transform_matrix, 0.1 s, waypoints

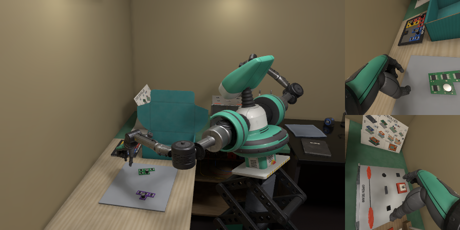R 401 -356 356, 0 0 -100, 100 0 0, 96, tips 15 -12 123, 21 106 124, 4 106 125, -13 107 122, -28 104 102. L 505 469 77, 3 0 -100, -98 21 -3, 26, tips 15 -18 124, 15 -75 126, 6 -43 74, -10 -40 66, -22 -39 60. Base. Camera -586 1263 828, 65 -68 -34, -72 -70 1
right matrix: 0.001 1.000 0.000 0.401 1.000 -0.001 -0.003 -0.356 -0.003 0.000 -1.000 0.356; gripper: 0.096; thumb: 0.015 -0.012 0.123; index: 0.021 0.106 0.124; middle: 0.004 0.106 0.125; ring: -0.013 0.107 0.122; little: -0.028 0.104 0.102
left matrix: -0.208 -0.978 0.026 0.505 -0.978 0.209 0.003 0.469 -0.008 -0.025 -1.000 0.077; gripper: 0.026; thumb: 0.015 -0.018 0.124; index: 0.015 -0.075 0.126; middle: 0.006 -0.043 0.074; ring: -0.010 -0.040 0.066; little: -0.022 -0.039 0.060
base: 0.000 0.000 0.000

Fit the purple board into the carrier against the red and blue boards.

right matrix: 0.001 1.000 -0.001 0.401 1.000 -0.001 0.000 -0.356 0.000 -0.001 -1.000 0.357
left matrix: -0.213 -0.976 0.039 0.450 -0.977 0.213 -0.007 0.496 -0.001 -0.040 -0.999 0.077; gripper: 0.025; thumb: 0.015 -0.019 0.124; middle: 0.007 -0.043 0.074; little: -0.021 -0.039 0.060
